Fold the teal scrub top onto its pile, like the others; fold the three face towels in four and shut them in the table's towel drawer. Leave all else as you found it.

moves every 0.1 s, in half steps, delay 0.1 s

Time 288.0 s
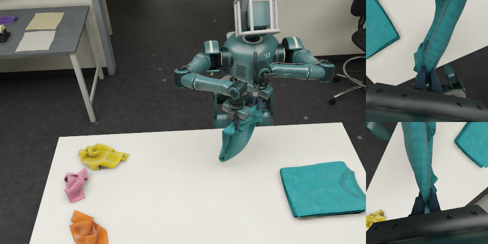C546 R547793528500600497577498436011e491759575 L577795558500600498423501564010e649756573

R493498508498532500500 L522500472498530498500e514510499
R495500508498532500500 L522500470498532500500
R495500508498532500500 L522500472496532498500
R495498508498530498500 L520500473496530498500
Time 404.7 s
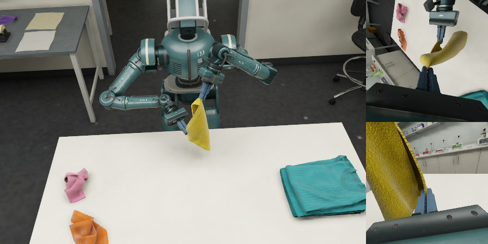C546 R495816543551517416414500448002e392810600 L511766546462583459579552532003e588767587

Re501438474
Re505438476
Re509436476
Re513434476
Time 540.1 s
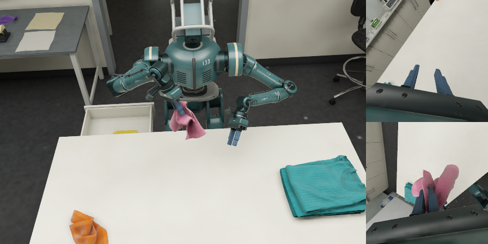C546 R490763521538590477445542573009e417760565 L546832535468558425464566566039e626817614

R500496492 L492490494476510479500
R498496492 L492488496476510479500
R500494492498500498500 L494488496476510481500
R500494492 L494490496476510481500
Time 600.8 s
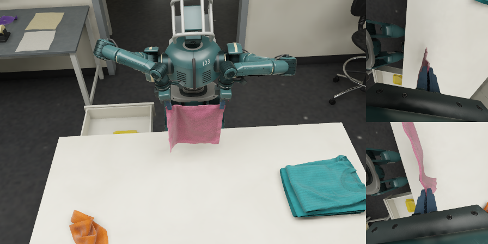C546 R474787556514599500502500400002e403730595 L535792558491600499502499400003e609753582

hold
hold
hold
hold
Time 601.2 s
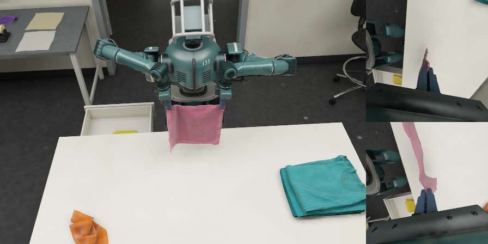C546 R474787556514599500502500400002e403730595 L535792558491600499502499400003e609753582

hold
hold
hold
R498502500500500502500 L502500500
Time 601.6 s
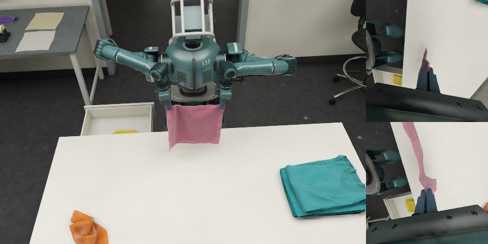C546 R474787556514599500502500400002e403730595 L535792558491600499502499400003e609753582

R496502500500500504500 L504500500502500500500
R496504500500500504500 L506500500
R494504498500500506500 L506500500
R494504498 L506498500
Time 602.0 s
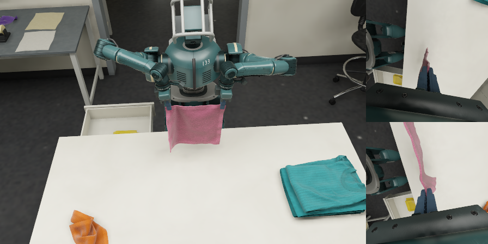C546 R474788556512599500502500400002e403730595 L535792558491600500502500400003e609753582

R496504500500500504500 L506498500
hold
hold
hold
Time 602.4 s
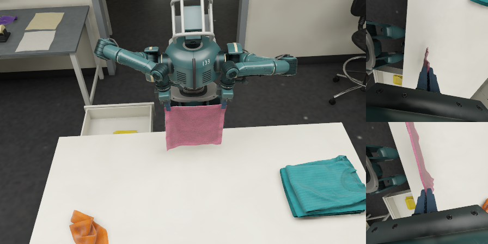C546 R473788555509600500502499400002e404730595 L536792558491600500502500400003e610753583

hold
hold
hold
hold
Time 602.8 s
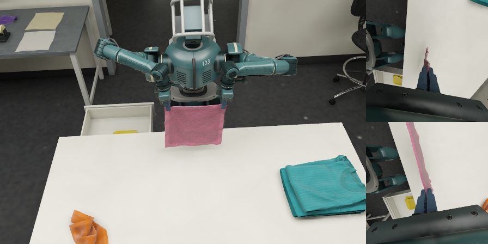C546 R473788555509600500502499400002e404730595 L536792558491600500502500400003e610753583

hold
hold
hold
hold
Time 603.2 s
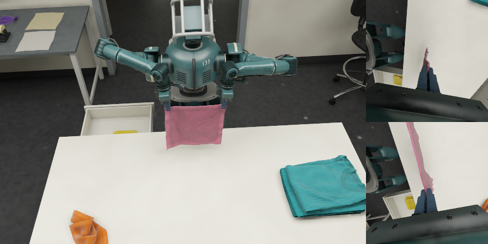C546 R473788555509600500502499400002e404730595 L536792558491600500502500400003e610753583

hold
hold
hold
hold
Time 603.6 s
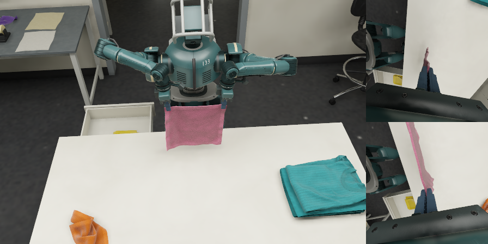C546 R473788555509600500502499400002e404730595 L536792558491600500502500400003e610753583

hold
hold
hold
hold
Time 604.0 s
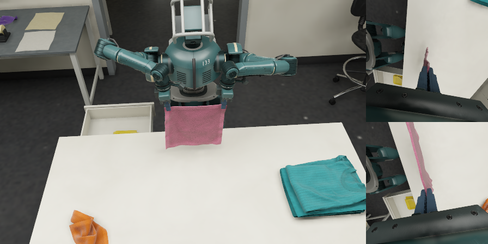C546 R473788555509600500502499400002e404730595 L536792558491600500502500400003e610753583

hold
R498506500 L500508500
R498512498502498500500 L500514498
R498520498 L500520498
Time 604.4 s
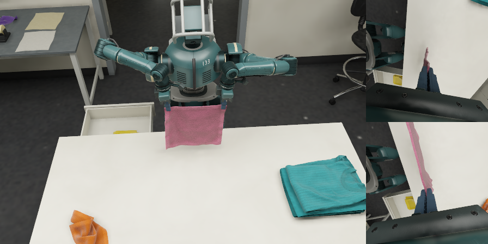C546 R473789555509600500502500400002e404730594 L536793558491600500502500400003e610754583

R500524496 L502522496e502502500
R500526498 L502526496
R500530496 L500530496
R498532492 L500534492
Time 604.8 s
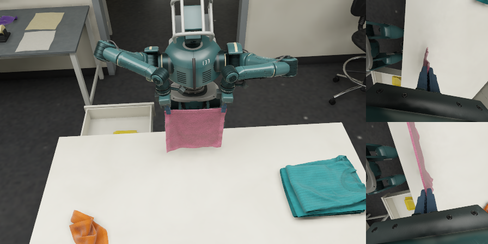C546 R473794555509600501502500400002e403731593 L537798557491600500502500400003e611755583

R498532484 L500534484500500498500
R499532476 L503530474
R501530466500498502500 L501528466
R501528462e518506478 L501528462
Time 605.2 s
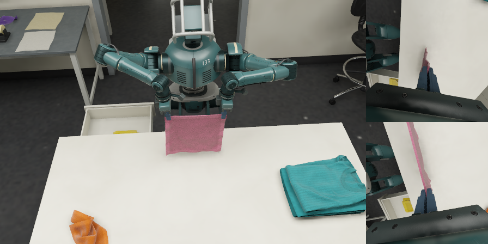C546 R472801551509600501502501400002e404733589 L537805553492600500502500400003e611758581

R501528462 L501530464
R501528464 L501528464
R499528464 L501528464
R501530464 L501528464
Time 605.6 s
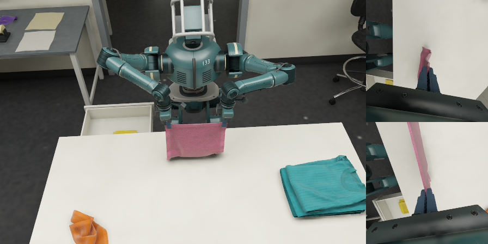C546 R473807543508600501503501400002e407736584 L537811546492600500502500400003e609761578

R501530464 L503530464
R501528464 L501530464
R499528464 L501530464
R499532464498500500500 L501530464
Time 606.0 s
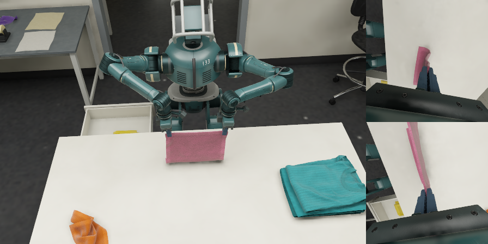C546 R473813535508600501503501400002e410739579 L537817538492600500502500400003e607765576

R501534466496500500500 L501532466498500500500e488508490
R501532468496500500500e504530478 L501532466496500500500
R501532468496500500500e502532478 L501532466496500500500
R499534466496500500500 L501534468496502500500
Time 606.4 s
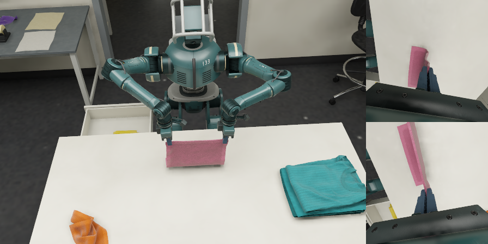C546 R473820528508600499503499400002e412744575 L537823531492600498502498400003e604767573

R501534466496500500500 L501534468
R501534466496500500500 L503532466496500500500
R501532468496500500500 L503532466
R501530468494500500500 L501532470496500500500
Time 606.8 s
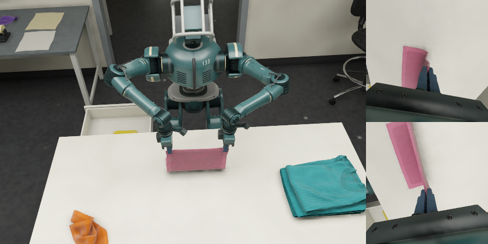C546 R473827521509600497502496400002e414749570 L537831523492600496502496400003e602771571

R499530470 L501530472496500500500
R499528474496500500500 L501526474496500500500
R501524476 L501524476
R500520480 L500520480498500500500
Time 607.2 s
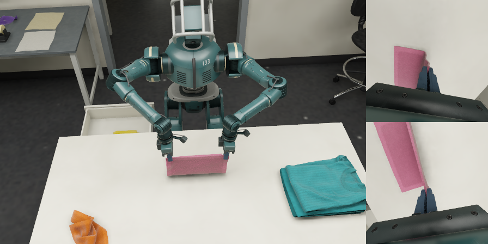C546 R473833515509599494502494400002e416754567 L538837518492599493502493400003e600774569

R500516482496498500500 L500516482498500500500
R500514486 L500514486
R500512488 L500512488498500500500
L500508492
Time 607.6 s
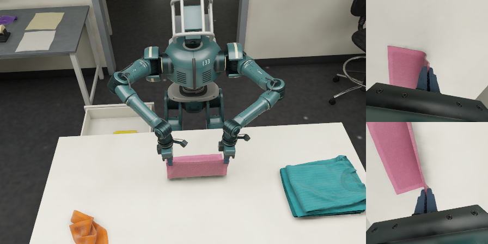C546 R473837511509599492503492400002e418756566 L538840514492599492502492400003e598776568

R500502498
hold
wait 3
L502498502
hold
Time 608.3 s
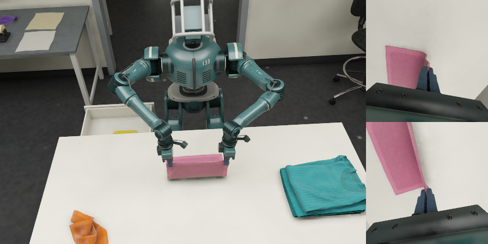C546 R473837511509599492503492400002e419757565 L538841513492599492502492400003e597776568

hold
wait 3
R498500506498500500500 L500500506498502500500
R498502512494500500500 L498502512496502500500
R498504516492500502500e482500508 L498502516494500500500
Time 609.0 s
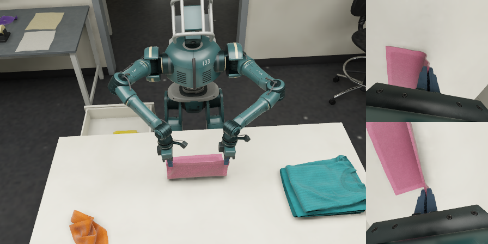C546 R473837511509599492503492400002e418757565 L538841514492599491502491400003e598776568

R498502520492500500500e478502510 L500504520492500500500
R497504524492500500500e478496512 L497504524490500500500
R497504528490500500500e480490514 L497506528490500500500
R497506534488502500500e474494515 L495504532488500500500
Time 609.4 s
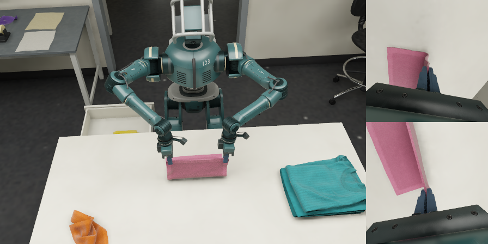C546 R473838515509599486503486401002e414756567 L537842518492599486502486401003e601776570

R495508536486502500500e468504517 L495508536486500500500
R497510536486500500500e466514515 L495510534486500500500
R497514534486500500500e468518513 L497514534486500500500
R497518532484500500500e476514509 L497516530484500500500
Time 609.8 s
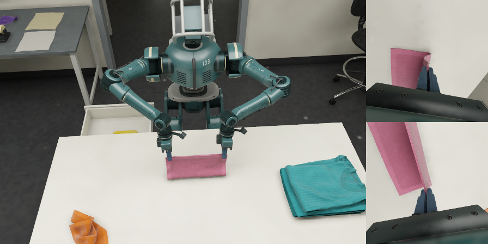C546 R472840523509597477502477403002e408757571 L536843525492597477502477403003e605776573

R495522530484500500500 L495522530484500500500
R495524532484500500500e484520506 L497524528484500500500
R495524530484500500500e480532506 L497522528484500500500
R497524530484500500500e484530504 L495520528484500500500
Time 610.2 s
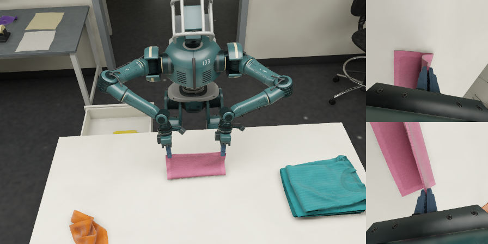C546 R471844529509594466502466406002e403760573 L536847532492594466502466406003e608777575

R495524528484500500500e490524502 L495522530484500500500
R495526528486500500500e490524502 L497526528484500500500
R495528526486500500500e492530500 L497528524486500500500
R495532524486500500500e490544500 L498530522486500500500
